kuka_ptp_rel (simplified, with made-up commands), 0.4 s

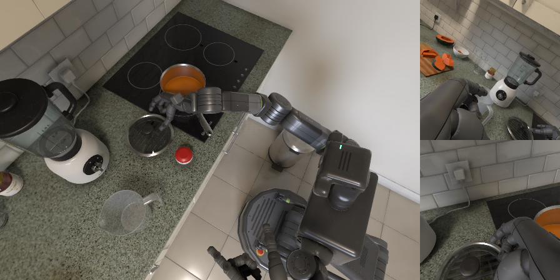R joints 123 0 -61 50 -130 76 -89, 768 61 118, 33 58 -74, 87 -50 0, 48, tips 15 4 124, 15 89 125, 6 44 75, -10 40 66, -22 39 60. L joints 61 129 24 115 -65 65 -68, 375 282 321, 72 -58 -38, -64 -77 -4, 72, tips 15 12 123, 16 -105 124, 6 -44 75, -10 -40 66, -22 -39 60. Torso joints 82. Camera 452 322 775, 16 -39 -91, -87 -50 6

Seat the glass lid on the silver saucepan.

R: PTP_REL {A1 -0.91, A2 -1.47, A3 -0.77, A4 -1.67, A5 -0.74, A6 -1.70, A7 0.40}
R: GRIP(39.6)
R: SET_thumb({thumb_x 0.0, thumb_y 6.1, thumb_z 0.0})
R: SET_index({index_x -0.1, index_y -3.3, index_z 0.3})
